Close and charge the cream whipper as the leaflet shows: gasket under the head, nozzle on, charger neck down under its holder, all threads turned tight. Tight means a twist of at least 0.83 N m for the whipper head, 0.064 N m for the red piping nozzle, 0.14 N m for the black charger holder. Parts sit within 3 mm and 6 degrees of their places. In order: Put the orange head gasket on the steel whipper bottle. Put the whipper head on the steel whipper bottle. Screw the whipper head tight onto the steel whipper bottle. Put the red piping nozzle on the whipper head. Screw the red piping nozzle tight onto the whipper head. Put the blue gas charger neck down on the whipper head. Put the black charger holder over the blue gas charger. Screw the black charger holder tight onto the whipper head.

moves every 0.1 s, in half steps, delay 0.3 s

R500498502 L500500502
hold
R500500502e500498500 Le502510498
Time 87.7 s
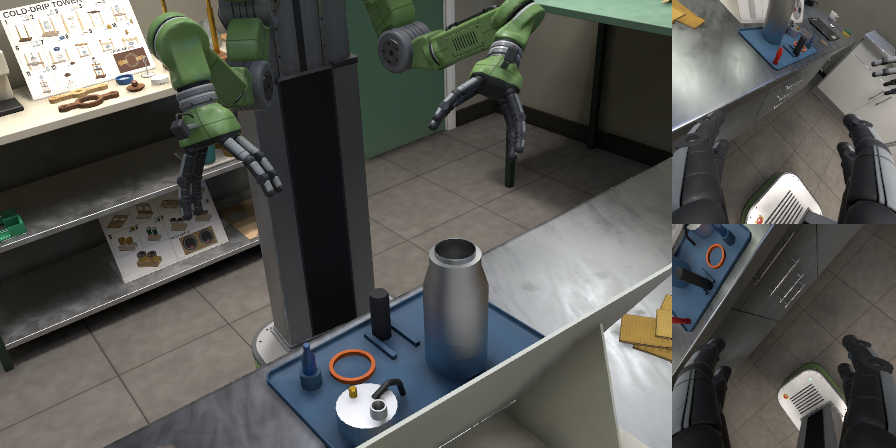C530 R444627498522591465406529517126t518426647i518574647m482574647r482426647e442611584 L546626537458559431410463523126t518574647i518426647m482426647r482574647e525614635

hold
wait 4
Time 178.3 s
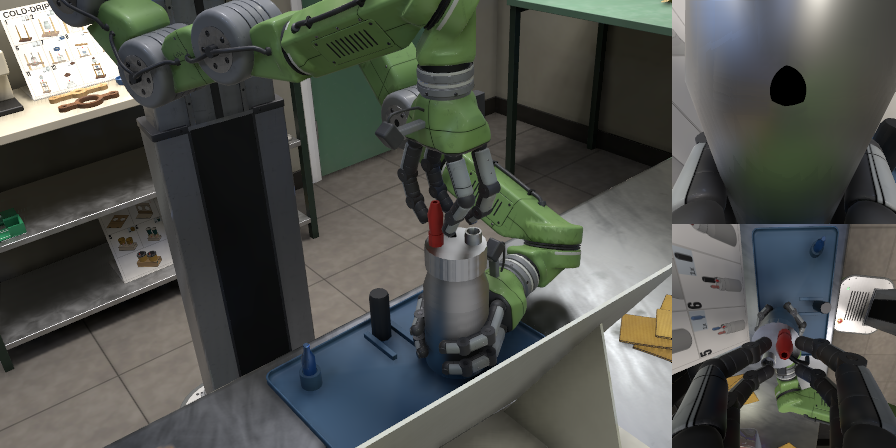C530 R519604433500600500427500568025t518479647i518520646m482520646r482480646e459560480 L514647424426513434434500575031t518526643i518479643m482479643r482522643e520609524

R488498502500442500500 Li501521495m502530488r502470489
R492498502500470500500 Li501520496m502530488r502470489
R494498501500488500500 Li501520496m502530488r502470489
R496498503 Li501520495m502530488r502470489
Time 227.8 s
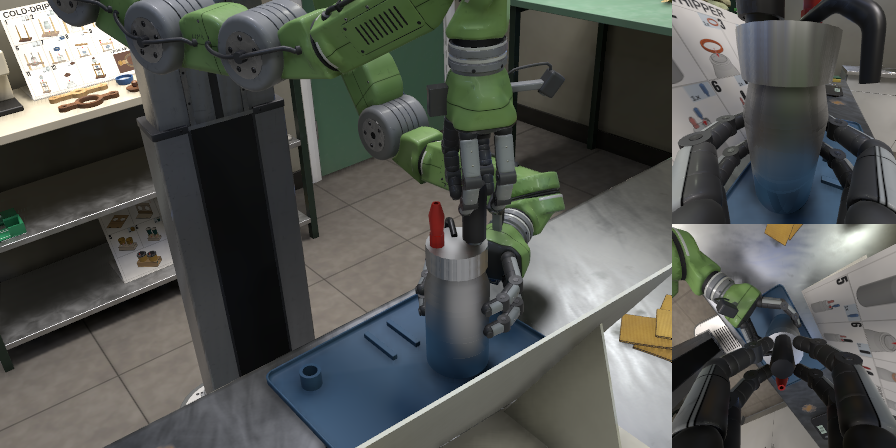C530 R528597431500600500520500402019t518482647i518518647m482518647r482481647e469560474 L522637431444514419418500557072t519545646i518457646m482457647r482546647e510621543

R496496503500382500500
R496498503500384500500
R496498503500382500500
R495498503500382500500
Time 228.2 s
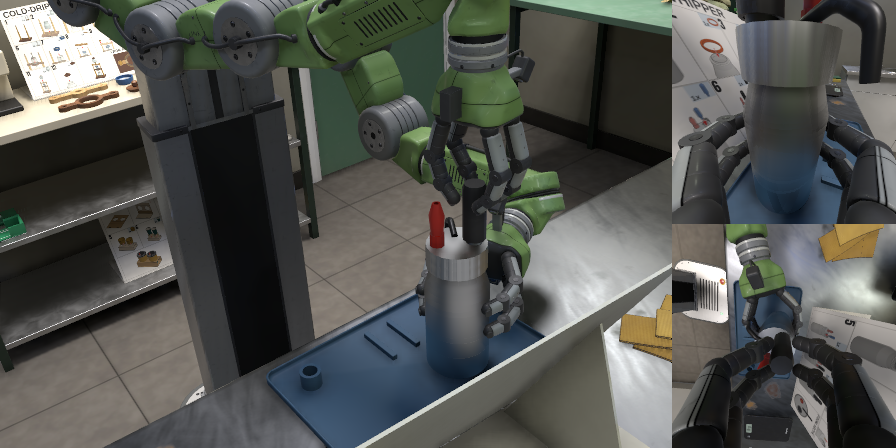C530 R528596431500600500581500442019t518482647i518517647m482517647r482482647e468555475 L522637431444514419418500557072t519545646i518457646m482457647r482546647e510622543

R494498501500382500500
R494500501500382500500
R496498501500382500500e498486500
R496498503498384500500e500496498
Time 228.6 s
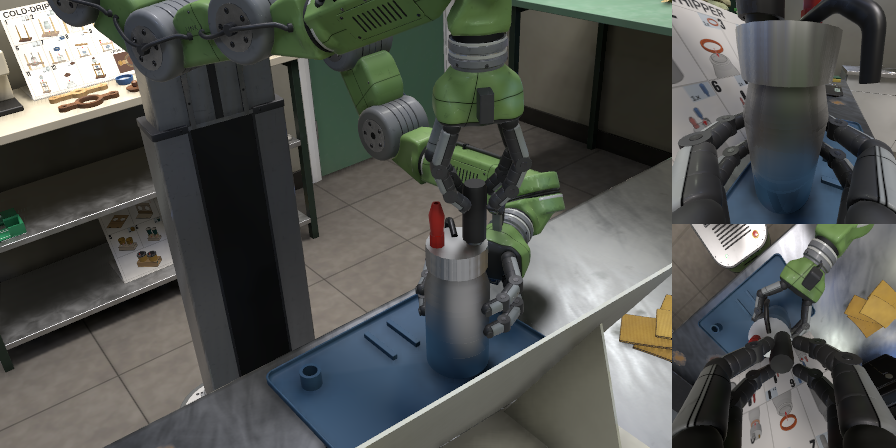C530 R528596431501600500598499521019t518482647i518517647m482517647r482482647e467551475 L522637431444514419418500557072t519545646i518457646m482457647r482546647e510622543

R496498503498384500500e502500498
R495498503500382500500e502500498
R494498501500382500500e501500496
R494498501500382500500e502500498
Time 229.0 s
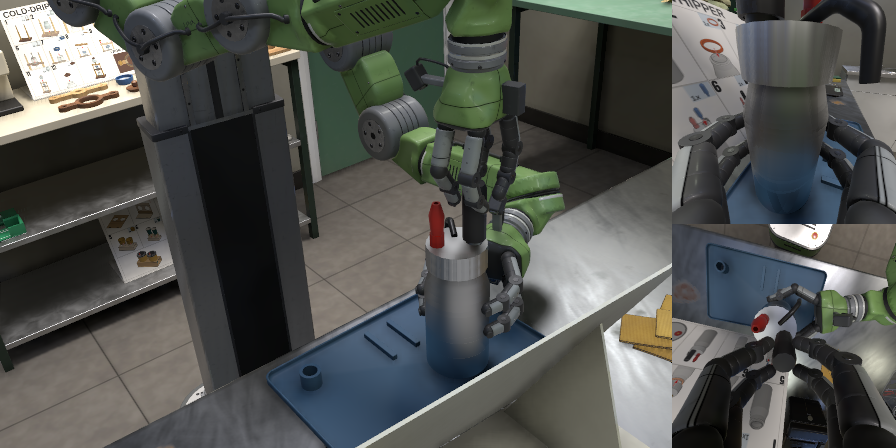C530 R528596431500600500550500587019t518482647i518517647m482517647r482482647e466549476 L522637431444514419418500557072t519545646i518457646m482457647r482546647e510622543

R496498503498382500500e502500498
R496498503498382500500e502500498
R496500503500382500500e502502498
R496500503500382500500e501500496
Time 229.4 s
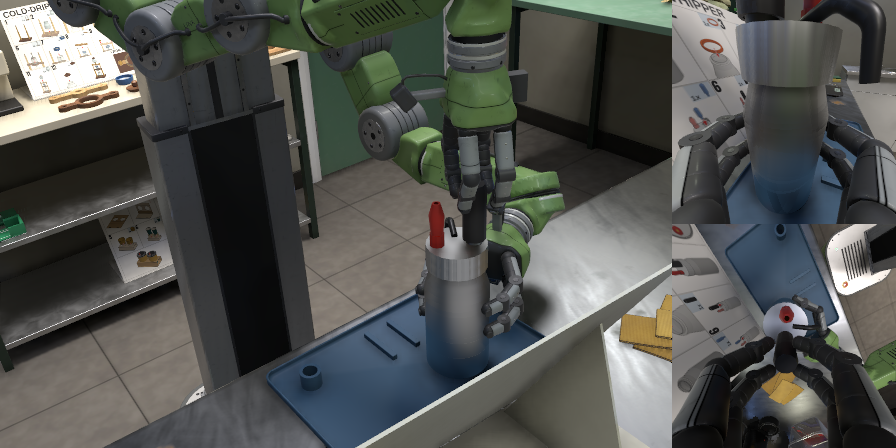C530 R528596431500600500469500595019t518482647i518517647m482517647r482482647e466549476 L522637431444514419418500557072t519545646i518457646m482457647r482546647e510622543

R496498503500382500500e500498498
R495498503500382500500e500500498
R494498501500382500500e502500498
R496498501500382500500e502500498
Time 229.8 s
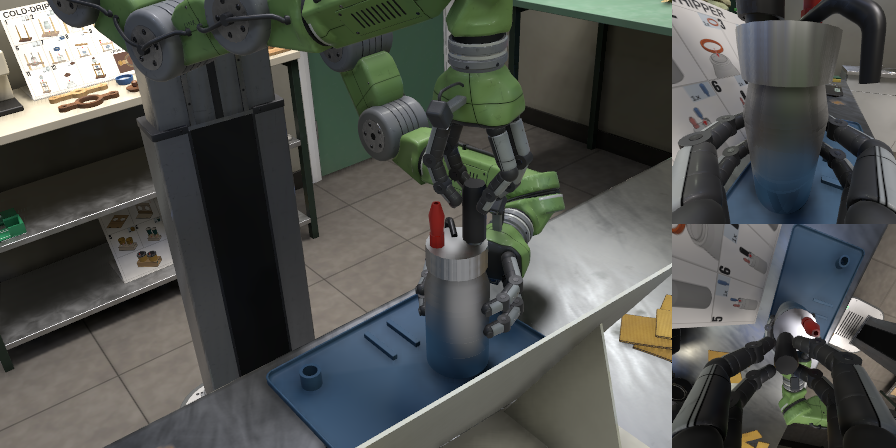C530 R528596431500600500409500541019t518482647i518517647m482517647r482482647e467549476 L522637431444514419418500557072t519545646i518457646m482457647r482546647e510622543

R496498501500384500500e500498498
R496498503500384500500e500500498
R495498503500398500500
R495498503500424500500
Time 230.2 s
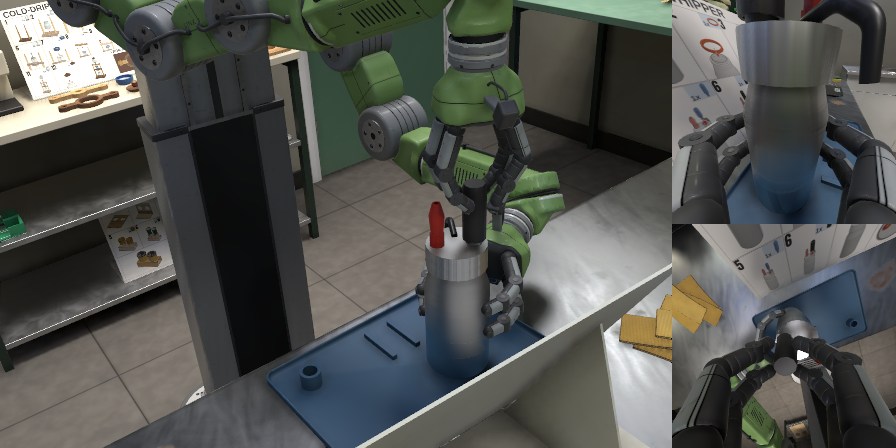C530 R528596431500600500409500459019t518482647i518517647m482517647r482482647e467549476 L522637431444514418418500557072t519545646i518457646m482457647r482546647e510622543

R496498501500454498500
R496498501500480498500
hold
hold
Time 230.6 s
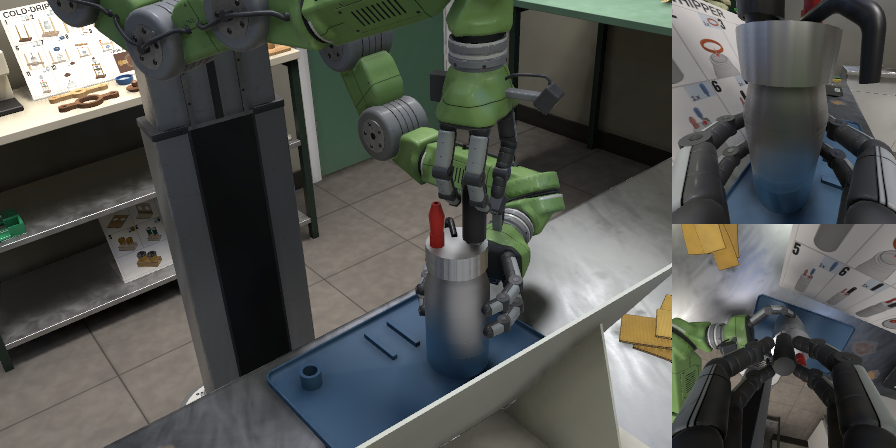C530 R528596431500600500451500413019t518482647i518517647m482517647r482482647e466548476 L522637431444514419418500557072t519545646i518457646m482457647r482546647e510622543

hold
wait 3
R494498501
hold
hold
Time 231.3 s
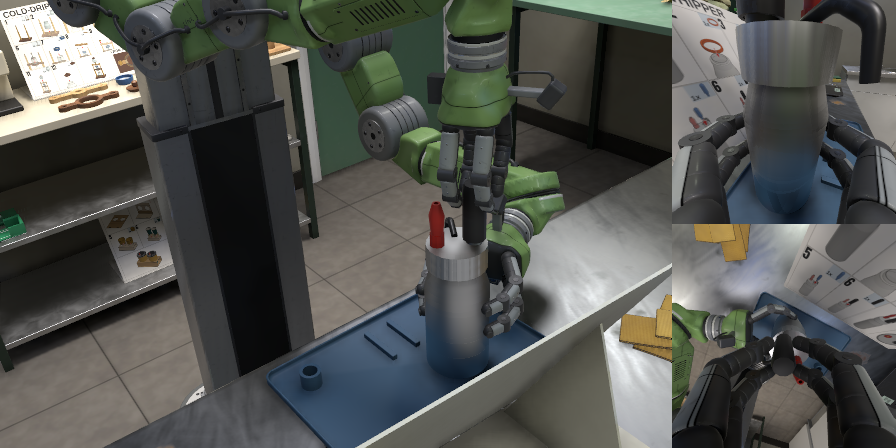C530 R528596431501600500455500411019t518482647i518517647m482517647r482482647e466548476 L522637431444514419418500557072t519545646i518457646m482457647r482546647e510622543

hold
Rt500506500i500494500m500494500r500506500
hold
Rt500506500i500494500m500494500r500506500
Rt500506500i500494500m500494500r500506500
Rt500506499i500494499m500494499r500501499
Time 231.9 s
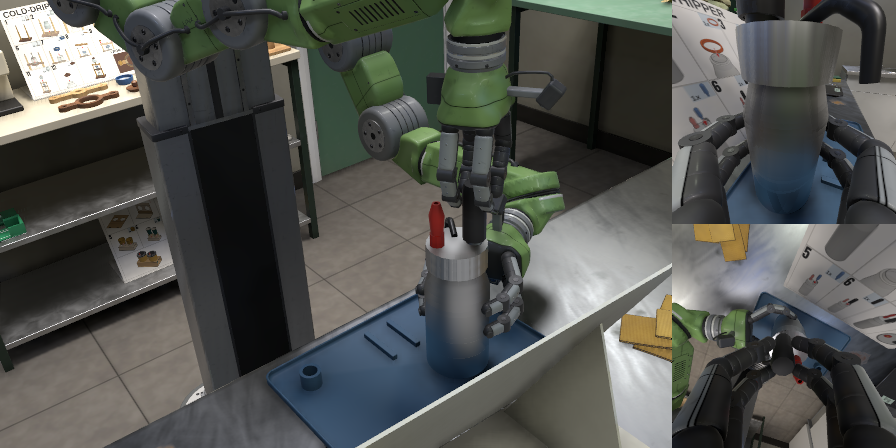C530 R528596431500600500455500411011t518487647i518514647m482514647r482486647e466548476 L522637431444514419418500557072t519545646i518457646m482457647r482546647e510622543

Rt500506499i500494499m500499499
R495500503500510500500t500503498i500495497m500494497r500507497
R496500503500528500500t500507496i500489494m500487494r500515494
R496498503500556500500t500511494i500483491m500480491r500521491
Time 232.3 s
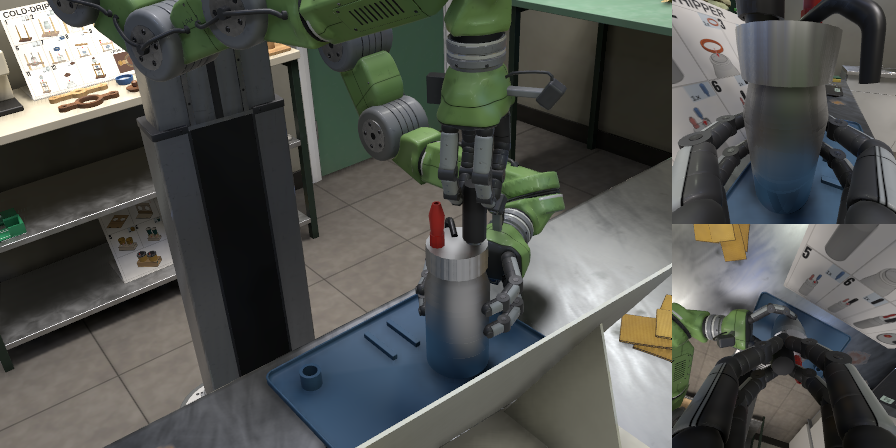C530 R528596431500600500455500411000t518493647i518507647m482511647r482487647e466548476 L522637431444514419418500557072t519545646i518457646m482457647r482546647e510622543

R496498503500586500500r500519491
R495498503500608500500t500511494i500483491m500482491r500518491
R495496503500616500500t500513494i500481490m500480490r500520490
R496496501500618500500t500515492i500479488m500478488r500522488
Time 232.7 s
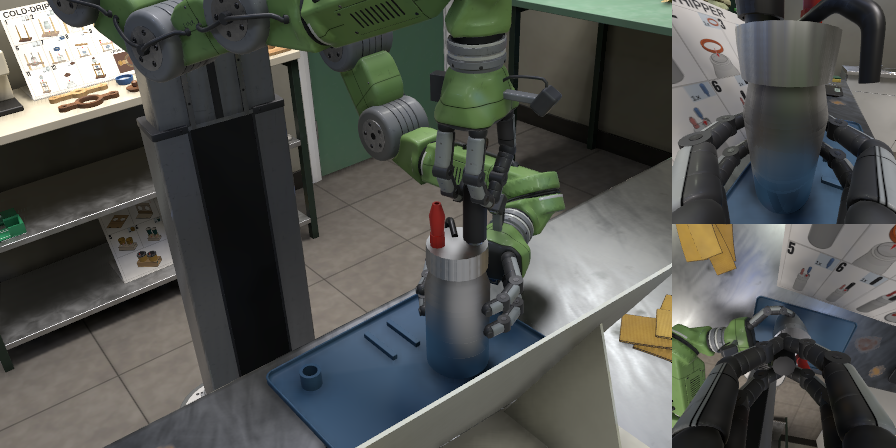C530 R528596431500600500426500433000t519494646i518505645m482507646r482493645e466550476 L522637431444514419418500557072t519545646i518457646m482457647r482546647e510622543

R496496501500618500500i500478487m500477487r500523487
R496496503500618500500t499516492i500477487m500477487 Li500529494m500528496
R495496503498618500500
R495496503498616500500e504504497
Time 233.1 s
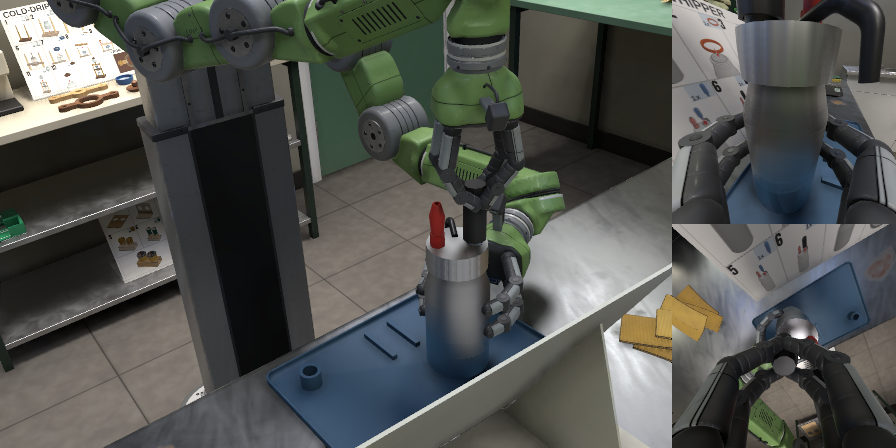C530 R528597431500600500400500510000t519495645i518505645m482506645r482494645e467555475 L522637431444514419418500557072t519545646i518457646m482457647r482546647e510622543

R495496503500618498500e502496498
R496496501500618498500m500477487e499492496
R494498501500618500500e504496497
R495496503500618500500e504498497
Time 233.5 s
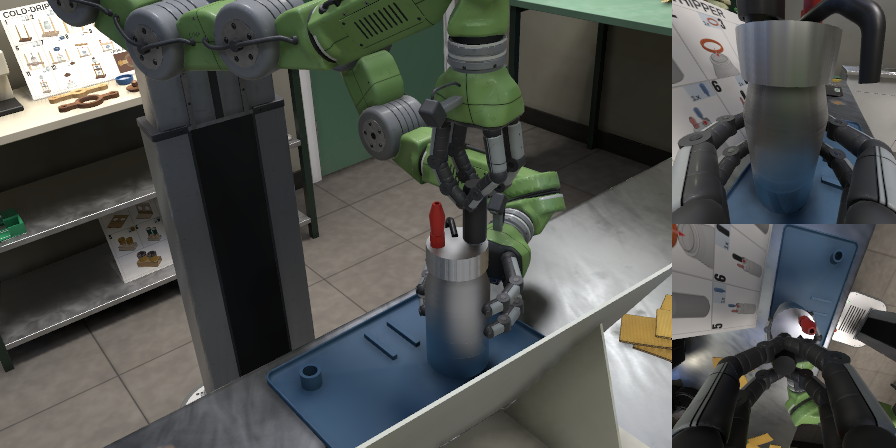C530 R528597431500600500441500580000t519495646i518506645m482506645r482494645e468557475 L522637431444514419418500557072t519545646i518457646m482456647r482545647e510621543

R496496503500618498500e504500497
R496496503500618498500e502498498
R494496501500618498500e502498498
R494496501500618498500e502498498
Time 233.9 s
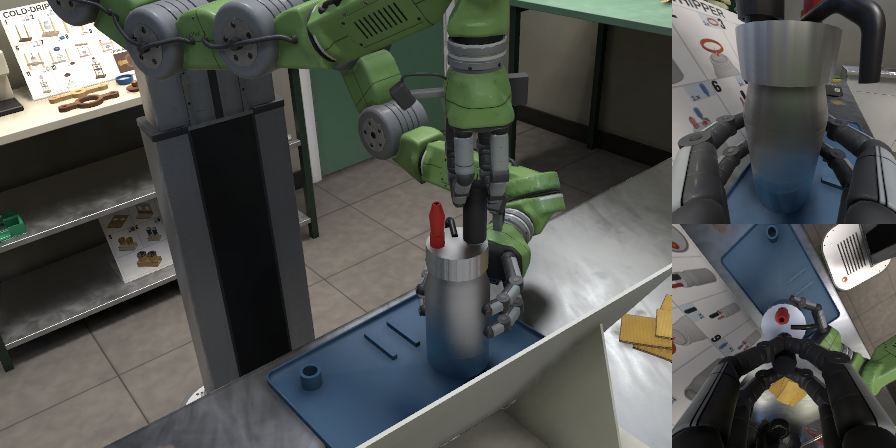C530 R528597431500600500520500598000t519495646i518506645m482506645r482494645e468557475 L522637431444514419418500557072t519545646i518457646m482456647r482545647e510621543

R496496503500618498500e504496497
R496498503500618500500e501496496
R495496503500618500500e501498496
R494496501500618498500e499500496
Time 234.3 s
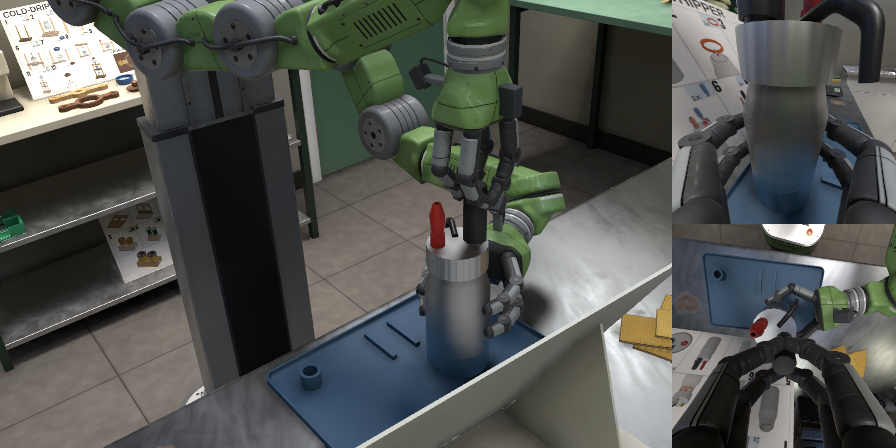C530 R528597431500600500586500551000t519495646i518506645m482506645r482494645e468557475 L522637431444514419418500557072t519545646i518457646m482456647r482545647e510621543

R496496501500618498500
R496496501500618498500e502498498 Le504498497
R495496503498618498500
R495498503498616500500e502502498
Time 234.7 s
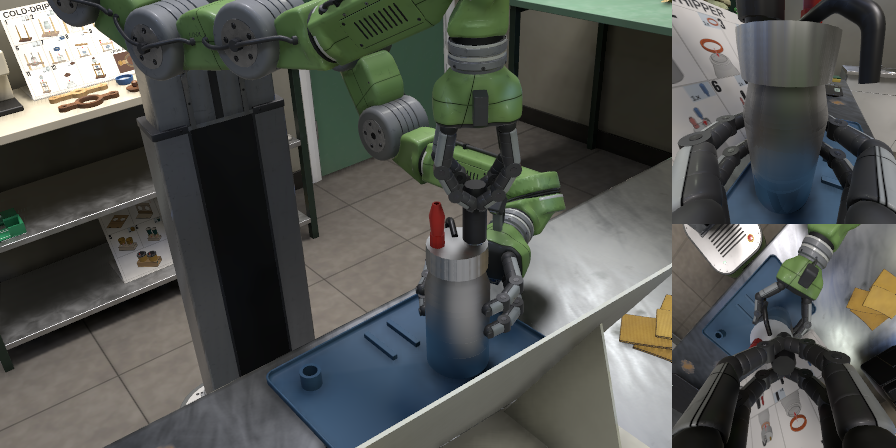C530 R528597431500600500596500471000t519495646i518506645m482505645r482494645e468557474 L522637431444514419418500557072t519545646i518457646m482456647r482545647e510621543

R495496503500616500500
R496496501500600498500
R496496501500576498500
R495496503500546500500t500513492i500479488m500480489r500520489
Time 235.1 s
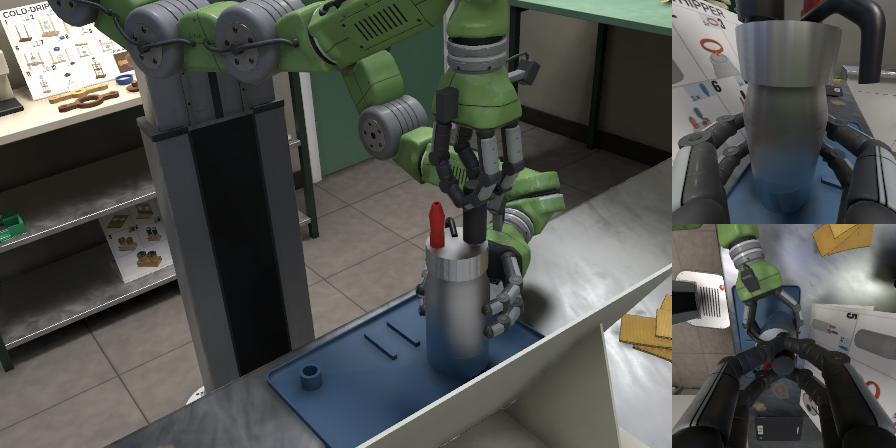C530 R528597431500600500543500410000t519495646i518506645m482505645r482494645e468558474 L522637431444514419418500557072t519545646i518457646m482456647r482545647e510621543

R495496503500522500500t500503497i500492495m500493496r500508496
Rt499492500i500506500m500507500r500494500
Rt499488501i500512501m500512501r500489501
Ri500512502m500513502r500488502
